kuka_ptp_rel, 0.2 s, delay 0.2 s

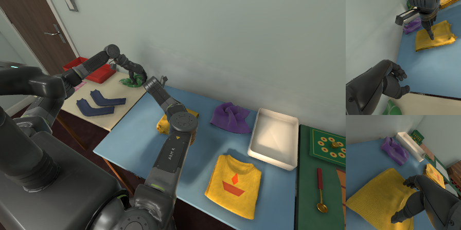R joints 86 -8 -88 51 55 -115 134, 559 -6 55, 0 -2 -100, 18 -98 2, 95, tips 15 -10 124, 21 99 125, 4 103 125, -12 103 122, -28 102 104. L joints 87 43 -70 59 103 -72 -45, 627 289 131, 0 0 -100, -55 84 0, 21, tips 15 -29 125, 21 -65 125, 4 -65 125, -13 -66 122, -28 -68 109. Torso joints 240. Base. Camera 58 -317 725, 55 37 -74, 51 -86 -5

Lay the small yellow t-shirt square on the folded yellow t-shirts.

R: PTP_REL {A1 1.71, A2 2.60, A3 -2.31, A4 5.17, A5 0.67, A6 3.03, A7 -3.39}
R: GRIP(55.1)
R: SET_thumb({thumb_x 0.0, thumb_y 8.9, thumb_z 0.1})
R: SET_index({index_x 0.0, index_y -8.6, index_z -0.1})
R: SET_middle({middle_x 0.2, middle_y -8.2, middle_z 0.0})
R: SET_ring({ring_x 0.0, ring_y -7.8, ring_z -0.1})
R: SET_little({little_x 0.0, little_y -6.6, little_z 1.6})
L: PTP_REL {A1 -0.20, A2 -0.49, A3 -0.45, A4 0.78, A5 -0.87, A6 1.18, A7 2.42}
L: GRIP(35.8)
